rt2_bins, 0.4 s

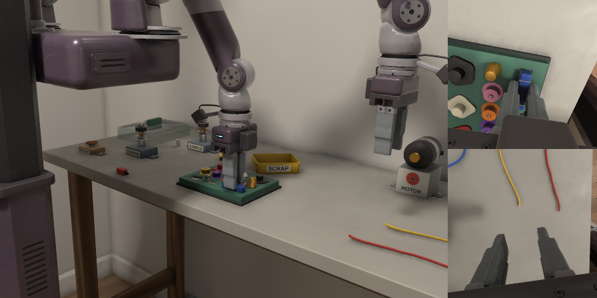R 297 -543 159, 0 0 -100, -100 2 0, 40. L 233 -252 36, 0 0 -100, -100 2 0, 13. Base. Camera -479 -793 356, 75 60 -27, 63 -78 2

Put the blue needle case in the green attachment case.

0 128 128 128 128 128 128 146 128 128 126 128 128 128 254 128 128 128
